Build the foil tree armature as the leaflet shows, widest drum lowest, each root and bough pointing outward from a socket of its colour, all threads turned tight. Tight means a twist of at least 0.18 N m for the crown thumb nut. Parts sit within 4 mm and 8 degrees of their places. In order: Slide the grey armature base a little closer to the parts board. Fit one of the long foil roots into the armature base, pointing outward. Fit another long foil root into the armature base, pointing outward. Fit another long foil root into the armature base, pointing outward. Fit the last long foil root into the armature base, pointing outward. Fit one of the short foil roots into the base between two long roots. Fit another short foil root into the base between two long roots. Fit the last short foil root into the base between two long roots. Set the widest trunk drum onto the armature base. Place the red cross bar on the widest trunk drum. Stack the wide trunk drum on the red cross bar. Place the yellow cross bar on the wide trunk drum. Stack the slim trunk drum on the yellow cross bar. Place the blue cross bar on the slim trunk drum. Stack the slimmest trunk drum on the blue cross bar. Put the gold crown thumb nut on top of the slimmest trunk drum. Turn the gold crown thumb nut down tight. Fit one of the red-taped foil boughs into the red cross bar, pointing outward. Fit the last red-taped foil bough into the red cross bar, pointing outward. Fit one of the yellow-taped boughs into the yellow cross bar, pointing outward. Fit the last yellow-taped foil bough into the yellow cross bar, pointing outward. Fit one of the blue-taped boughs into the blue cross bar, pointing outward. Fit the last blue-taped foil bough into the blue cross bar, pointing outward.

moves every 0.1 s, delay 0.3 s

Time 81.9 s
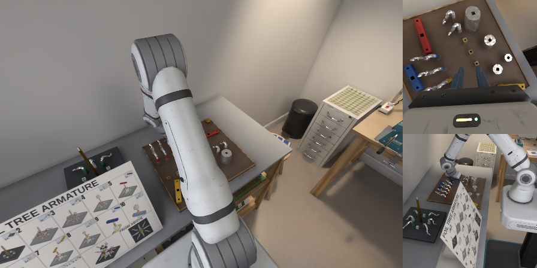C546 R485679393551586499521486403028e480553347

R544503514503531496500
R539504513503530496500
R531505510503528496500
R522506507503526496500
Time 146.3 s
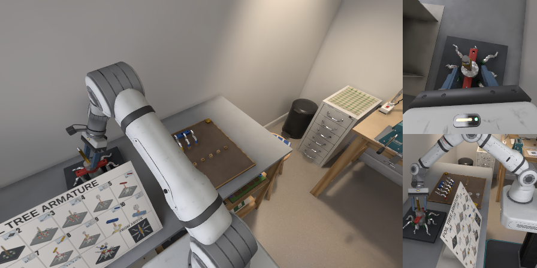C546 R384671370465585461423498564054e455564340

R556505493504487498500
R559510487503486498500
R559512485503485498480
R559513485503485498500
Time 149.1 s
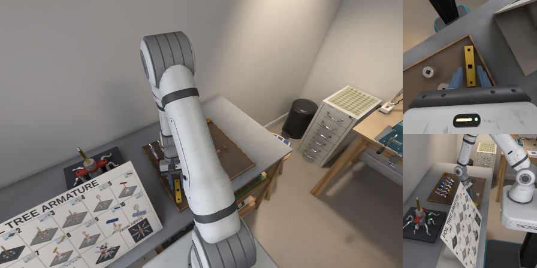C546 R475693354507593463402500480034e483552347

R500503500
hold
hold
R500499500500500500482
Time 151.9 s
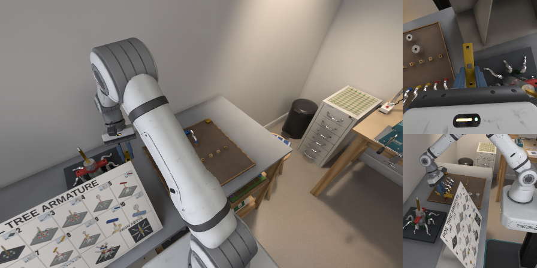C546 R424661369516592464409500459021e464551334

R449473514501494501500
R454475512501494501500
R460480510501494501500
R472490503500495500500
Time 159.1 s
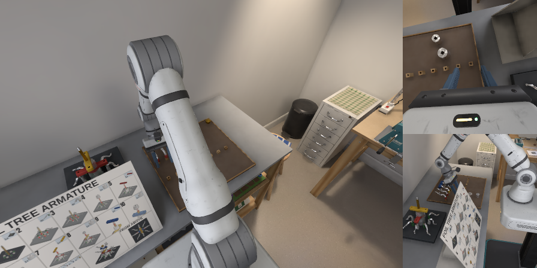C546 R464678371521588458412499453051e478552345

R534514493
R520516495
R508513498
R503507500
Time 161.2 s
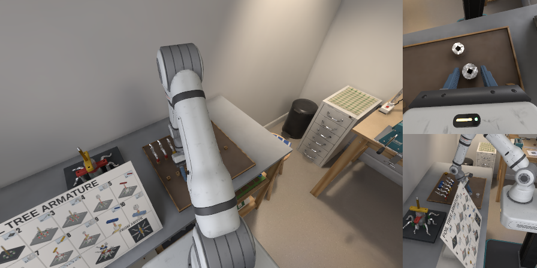C546 R490696367523587456412499453051e488560357

R500499500500500500496
hold
R500500500500500500496
hold
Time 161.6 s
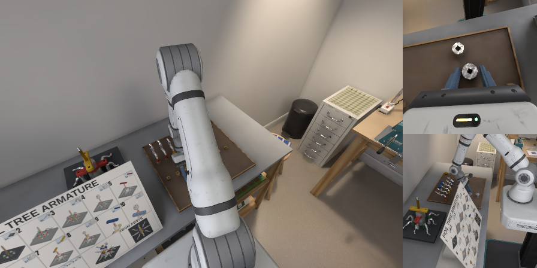C546 R490696367524586456412500453043e487561357

R500500499500500500496
hold
R500499500500500500496
hold
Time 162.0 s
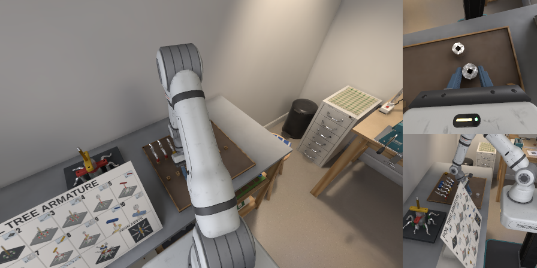C546 R490696367524586456412500453036e487561357

R500500500500500500496
hold
R500500500500500500506
hold
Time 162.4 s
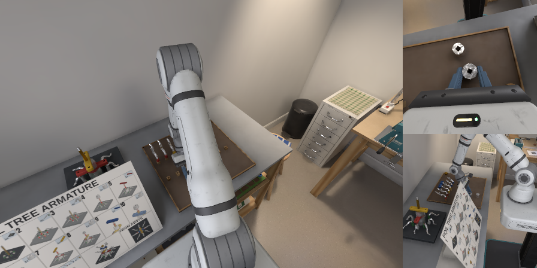C546 R490696367524586456412500453034e487560357

hold
R500491500500501500500
R497483500500502500500
R487476501500506500500
R475474502500510499500
R461472505500513499500
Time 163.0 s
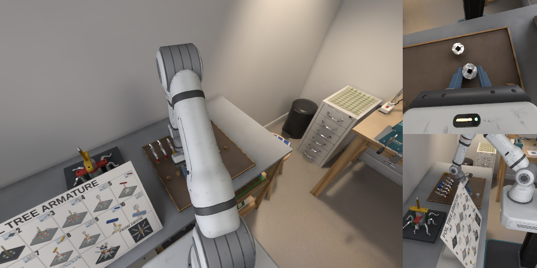C546 R490695367524586455412500453034e488560356

R452472506500514499500
R447473507500514500500
R446474507500513500500
R445474507500513501500
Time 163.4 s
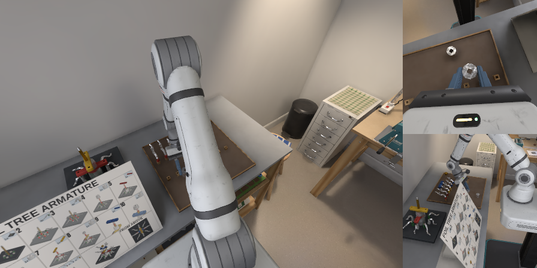C546 R481685368519586453407501464034e486554351

R445474506500512501500
R445474506500512500500
R445475507500512500500
R445475507500513501500
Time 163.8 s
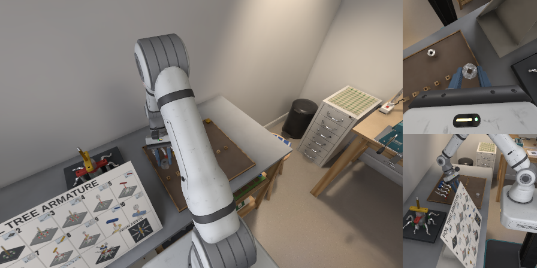C546 R459674371511586451402502482034e480552346

R446475506500513501500
R446475506501512501500
R445475506501512501500
R445474507500513501500
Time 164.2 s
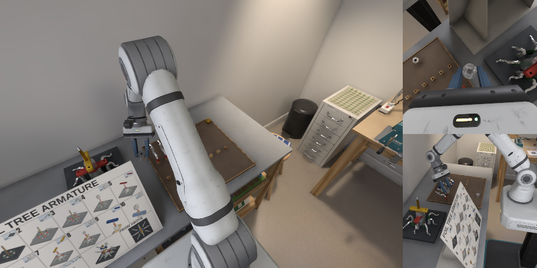C546 R437664373502587450400502499034e473552342

R445474507500513501500
R445475506500513501500
R446475506500513501500
R453477505500514501500
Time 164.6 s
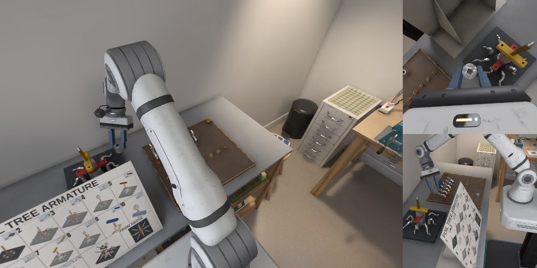C546 R415653375493587451401501516034e467554340

R461481504500513501500
R475491500500510501500
R486500496499506500500
hold
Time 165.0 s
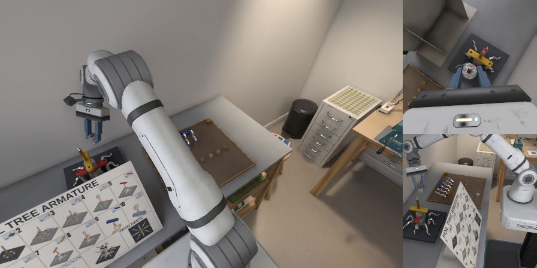C546 R393643377484587453406500534034e460559339

hold
hold
hold
hold
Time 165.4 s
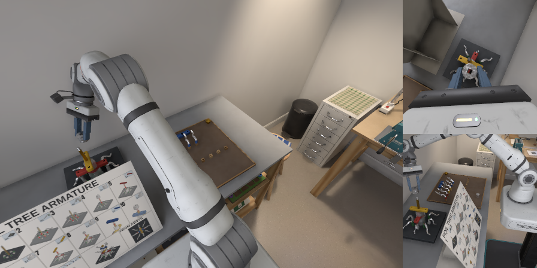C546 R386641377479587454410500543034e458560339

R497500492
R494500485
R492501482501501500500
R493501484
R495502488
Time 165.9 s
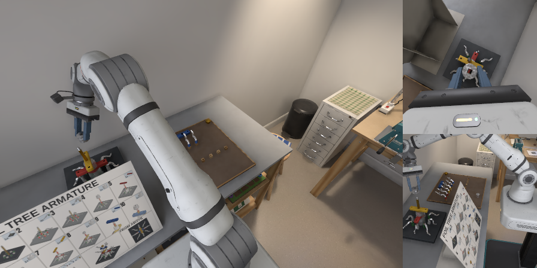C546 R386642376479586454410500543034e458560338

R497502492
R498502495
R499502498
R500503499
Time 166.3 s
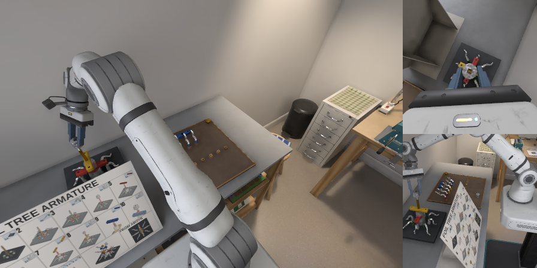C546 R383642370478587455410500543034e457557335

R500505500
R500506500
R500506500
hold
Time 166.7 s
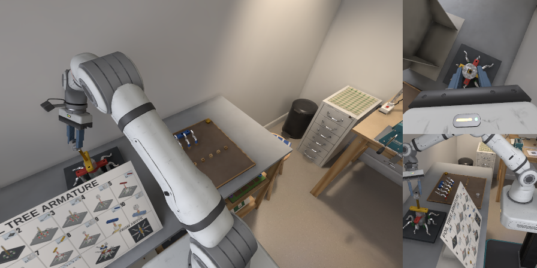C546 R383643368478587455410500543034e457557334

hold
hold
R500504500
R500508500
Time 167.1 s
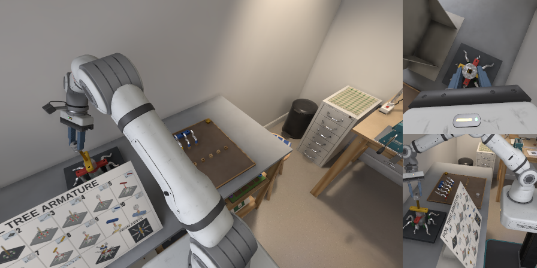C546 R383645368478587455410500543034e456558335

R500511499
R500513500
R501520500
R501527500
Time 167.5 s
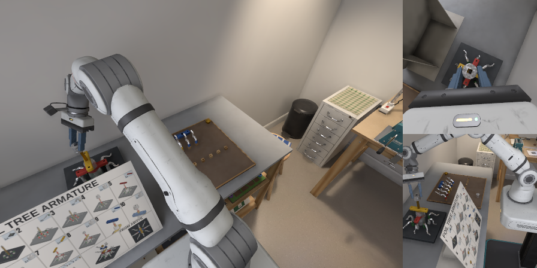C546 R383647368478587455410500543034e456558335

R500530499
R500529499
R500523499
R501514500
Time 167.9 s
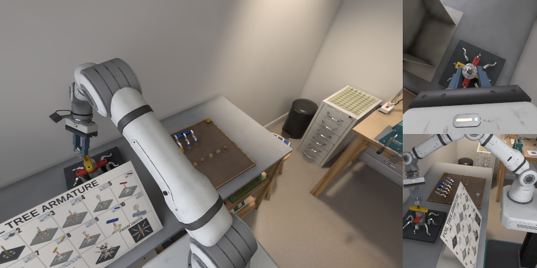C546 R383656369478587455410500543034e455561337

R501506500
hold
hold
R500500500500500500500
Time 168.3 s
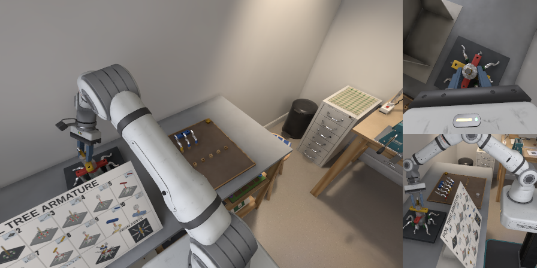C546 R383664368478587455410500543034e452565339

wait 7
R500500500500500500513
hold
hold
hold
R500498500
R502492502
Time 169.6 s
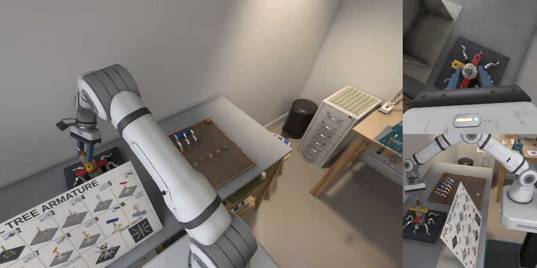C546 R382664368478587455410500544043e452565339

R504486505
R507484509500502500500
R510487514500503500500
R519494522500505500500
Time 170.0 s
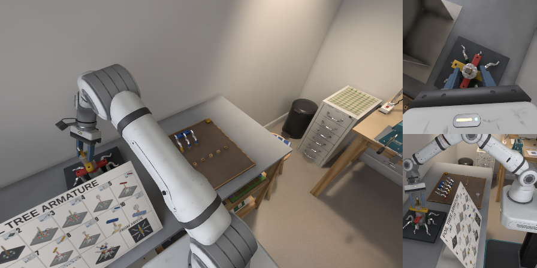C546 R383663369478587455410500543047e453565339

R529500530500506500500
R537507534499507500500
R540511536499506500500
R541514536500506500500
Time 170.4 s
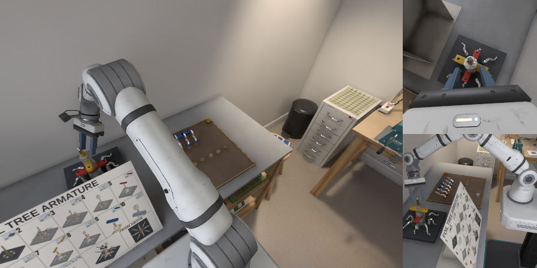C546 R387658374476587456412500547047e457563340

R542514535500506499487
R543515534500506499500
R543515535500506500500
R543515535501506500500
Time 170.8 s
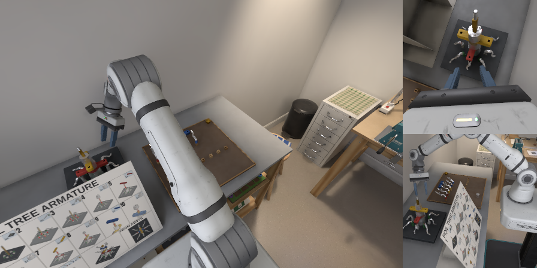C546 R402662389472586458416500555047e465564348

R543515534501506500500
R543515534501506499500
R543516534500506500500
R543516534501506500500
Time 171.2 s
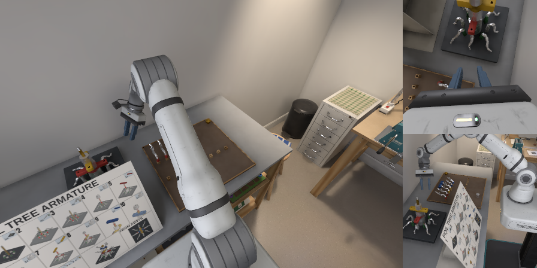C546 R420668403469586460421500562034e473568356

R543516533501506500500
R544516532501506500500
R545517530501506500500
R547518527501507500500
